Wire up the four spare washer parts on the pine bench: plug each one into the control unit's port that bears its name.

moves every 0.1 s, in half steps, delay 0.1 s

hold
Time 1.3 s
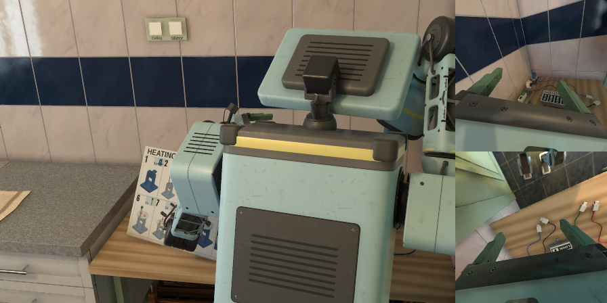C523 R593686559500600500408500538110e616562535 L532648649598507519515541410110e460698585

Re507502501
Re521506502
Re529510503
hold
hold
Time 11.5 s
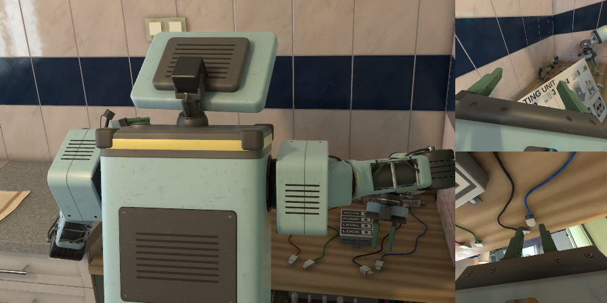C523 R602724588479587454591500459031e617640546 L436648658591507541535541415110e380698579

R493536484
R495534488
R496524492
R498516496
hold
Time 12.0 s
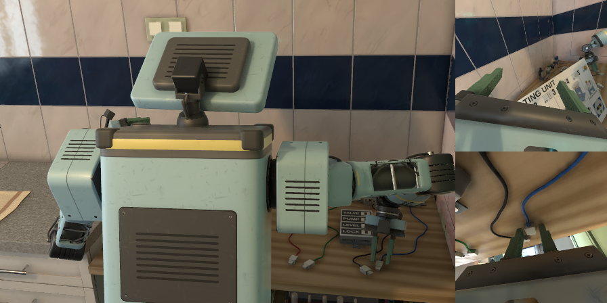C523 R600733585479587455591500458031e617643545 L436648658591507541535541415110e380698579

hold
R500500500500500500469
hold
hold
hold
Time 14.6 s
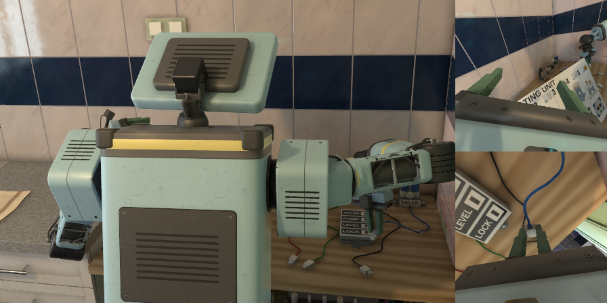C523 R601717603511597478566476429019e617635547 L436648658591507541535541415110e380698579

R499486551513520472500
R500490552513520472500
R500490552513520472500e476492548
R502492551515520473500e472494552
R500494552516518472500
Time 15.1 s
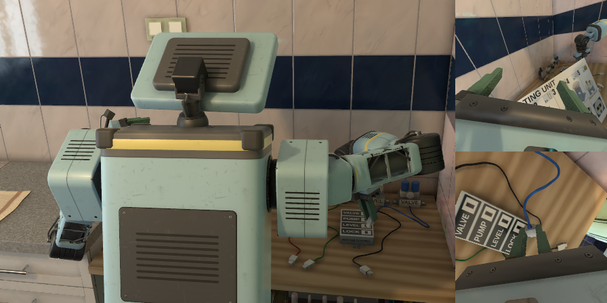C523 R601714617533593486545472415019e612634559 L436648658591507541535541415110e380698579

R502498551513518472500
R502496551513520472500
R503500549513520472500
R504502548513520472500
R505502546514520470500
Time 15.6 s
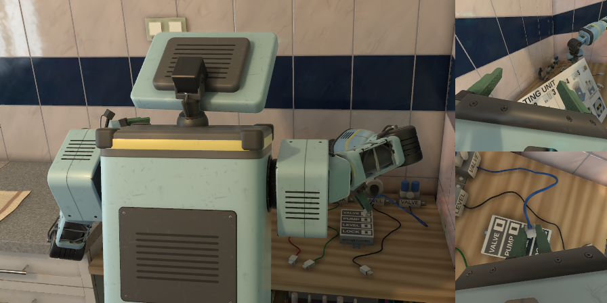C523 R601712631554583490521475406019e602635573 L436648658591507541535541415110e380698579

R505504544514518470500
R505508541513518472500
R503508539515520473500
R506510536515520473500
R507512532513518472500
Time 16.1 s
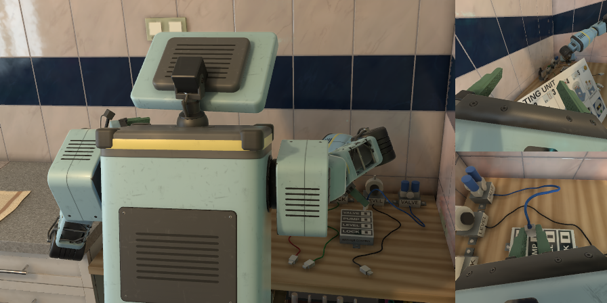C523 R603714643574566488495487401019e586643587 L436648658591507541535541415110e380698579

R507514526512518473500
R506512524511516478500
R506508515509510484500
R504506508506506490500
hold
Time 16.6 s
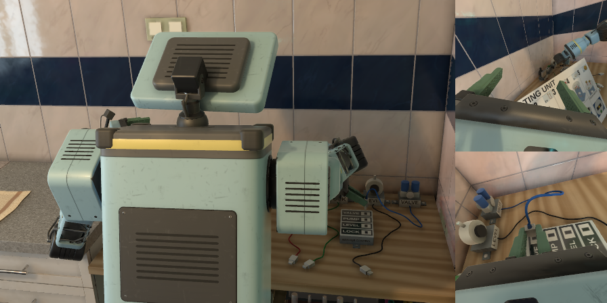C523 R605717649584552483481499402019e572651593 L436648658591507541535541415110e380698579

R499500502501500498500
hold
hold
R498508496
R496514492497500500500
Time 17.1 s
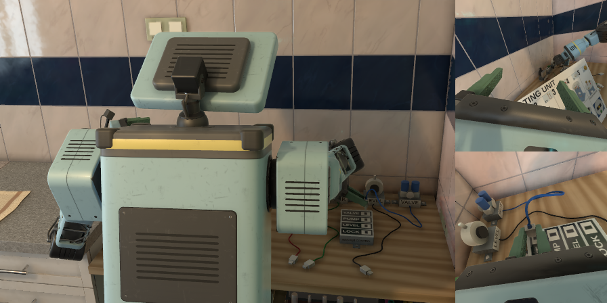C523 R605717650585551483480500402019e572651593 L436648658591507541535541415110e380698579

R498516493
R501512498
R503510500
R504510498
R503510500
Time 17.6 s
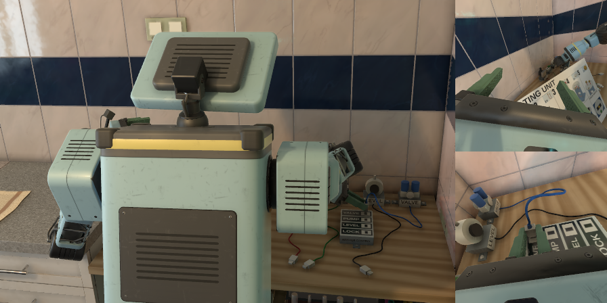C523 R605720649585550482480499402019e571653593 L436648658591507541535541415110e380698579

R500510500
R501508498
hold
hold
hold
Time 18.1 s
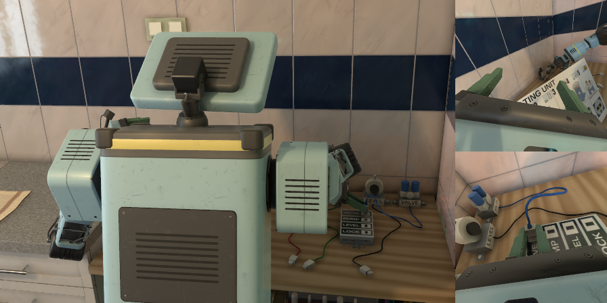C523 R605722649585550482480499402019e570655593 L436648658591507541535541415110e380698579

R501510498
R501518498
R501520498
R503522500
R503518500
hold
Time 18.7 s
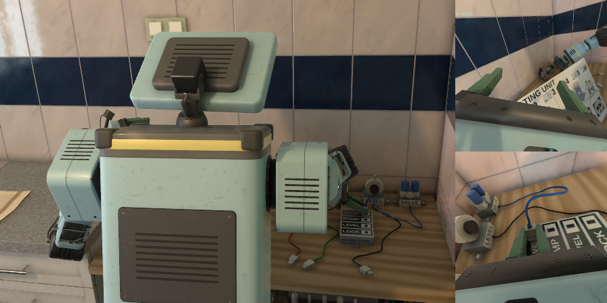C523 R605723649585549482480500402019e568657593 L435648657591507541535541415110e380698579

hold
R503518500
R503520500
hold
hold
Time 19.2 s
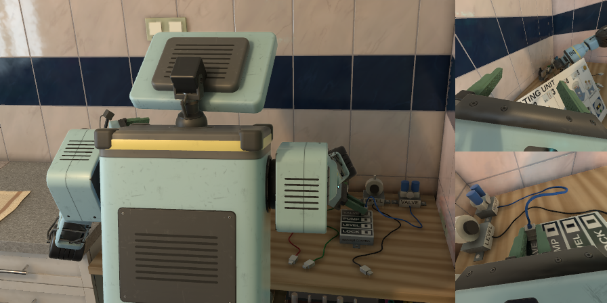C523 R605723649586548482479500402019e567657594 L435648657591507541535541415110e380698579

R503510500
R501500498
R501498498
hold
hold
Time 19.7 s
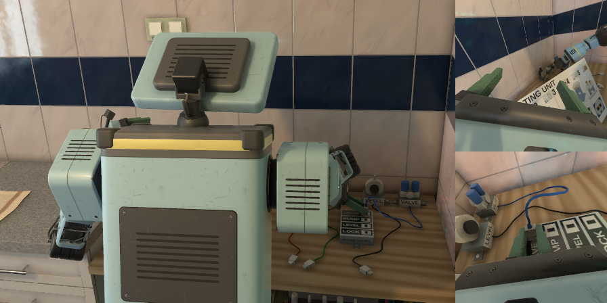C523 R605723649585550483480499402019e570656593 L436648658591507541535541415110e380698579

hold
R500500500
R500502500500502500511
hold
hold
R500502500
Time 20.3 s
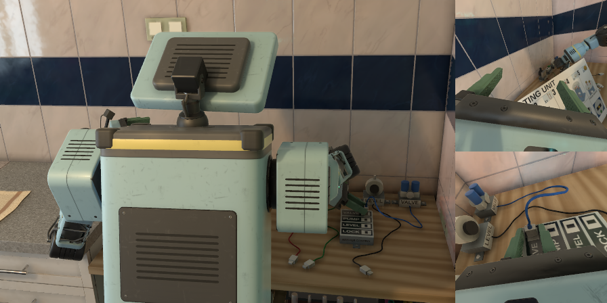C523 R605723649584551482479500402030e569656593 L436648658591507541535541415110e380698579

hold
R493498502500500503500
R485492503501498508500
R473484504501498514500
R465480502499496520500
R457478498497492526500
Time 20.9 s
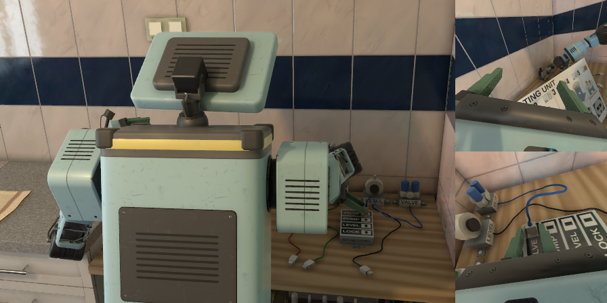C523 R600721649580557483481498402030e573651593 L436648658591507541535541415110e380698579

R454474493492488528500
R453476487490484528500e540458487
R456480481490480528512e540462484
R457482477488480529500
R455482473488480529500
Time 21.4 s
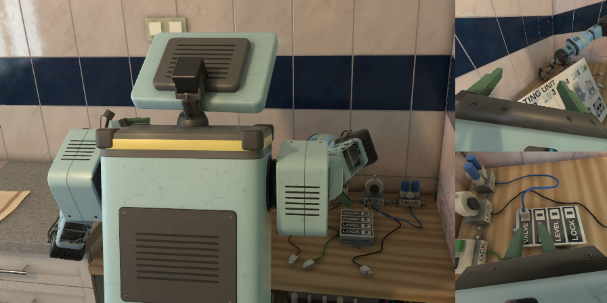C523 R589715646566574488497488401042e584641589 L436648658591507541535541415110e380698579

R455488467487480528500
R456486465487480528500
R456488465488480529500
R456490463488480529500
R454494459486480530500
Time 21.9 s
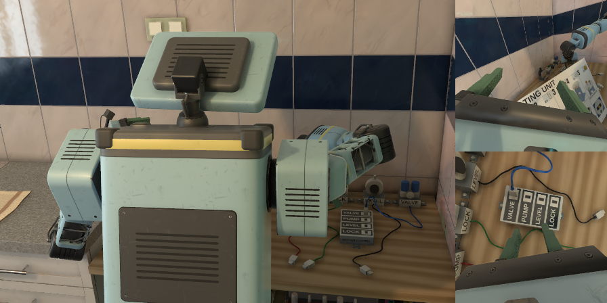C523 R576712637546588490520479404042e593637582 L436648658591507541535541415110e380698579

R455496457486480530500
R455498457487480528500
R456500455488480529500
R456502455488480529500
R458504454487480528500
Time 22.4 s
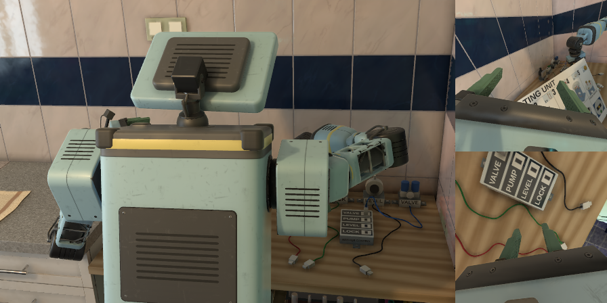C523 R565711627525596486542476412042e599638577 L436648658591507541535541415110e380698579

R459508455487480528500
R459510455487480528500e514506483
R461512457488480529500
R462514458487480531500
R464518459486480530500
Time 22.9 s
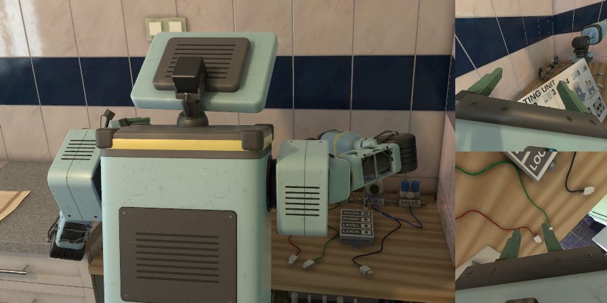C523 R553713613501597477565482426042e604641571 L436648658591507541535541415110e380698579

R465520460487480528500
R467524462488480529500
R469526466488480529500
R472526471489482525500
R477524475489484522500
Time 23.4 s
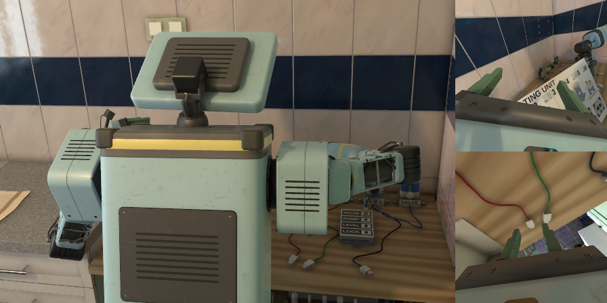C523 R544719603481591463581493442042e604648568 L436648658591507541535541415110e380698579

R483518480493488518500
R489512488495492512500
hold
R498502499
hold
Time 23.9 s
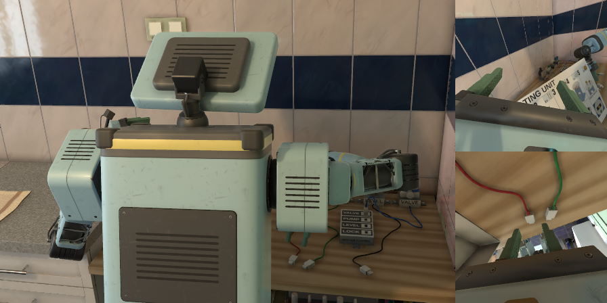C523 R541723600474587457586500448042e603651568 L436648658591507541535541415110e380698579

hold
R498508499500500500489
R498516496
R498528493
R498534493500498500500
R495536493
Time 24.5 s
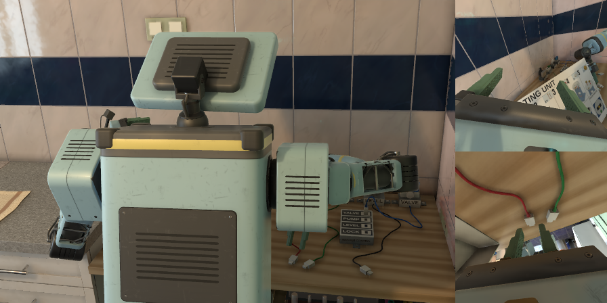C523 R540727598474586457586500449031e603653568 L436648658591507541535541415110e380698579

R494534492
R497526495
R498516496
hold
hold
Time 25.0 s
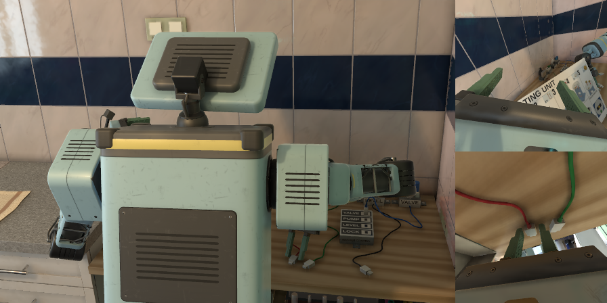C523 R540734597474586457586500449031e601656568 L436648658591507541535541415110e380698579

R502500501500500500469
hold
R500500500
hold
R500498500
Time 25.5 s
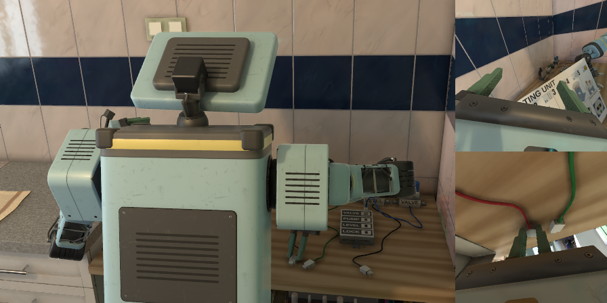C523 R540734597474586457586500449019e601656568 L436648658591507541535541415110e380698579

R500488500
R500478500
R500474500
R500478500
R500486500
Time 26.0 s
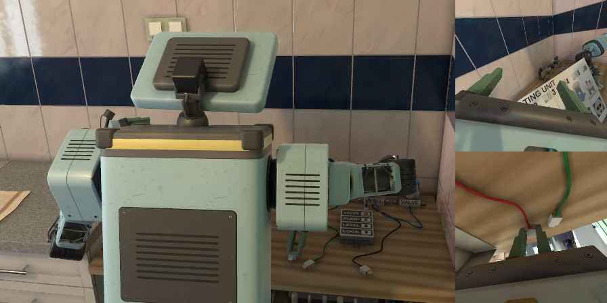C523 R540729597474587457586500449019e602655568 L436648658591507541535541415110e380698579

hold
hold
hold
R503496503501502496500
R508492506505506491500e503484503
R514486512509510484500
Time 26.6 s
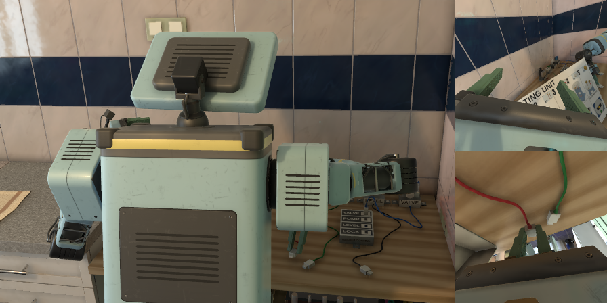C523 R540727598476588459585498448019e603652568 L436648658591507541535541415110e380698579

R521480515510514479500
R527476520509516474500
R533476526512518471500
R535478527513520469500
R538478529513520469500
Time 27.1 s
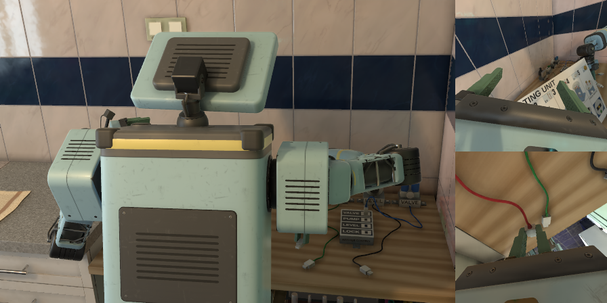C523 R547722603491595469575486436019e604647569 L436648658591507541535541415110e380698579

R540478531513520469500
R543480533513520469500
R545484533513518469500
R547486534513518469500
R548486536513520469500
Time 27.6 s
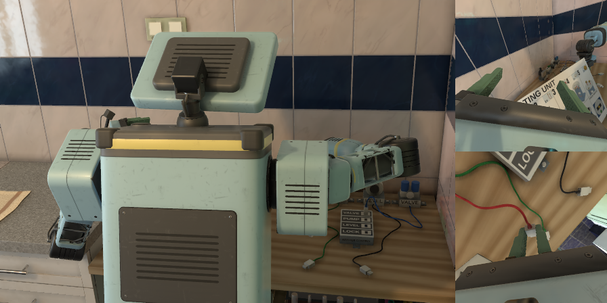C523 R558717611514597481557476421019e604642570 L436648658591507541535541415110e380698579

R550488537513520469500
R550490537513518469500
R550492537514518468500e486486520
R551494535514520468500
R553496534513520469500
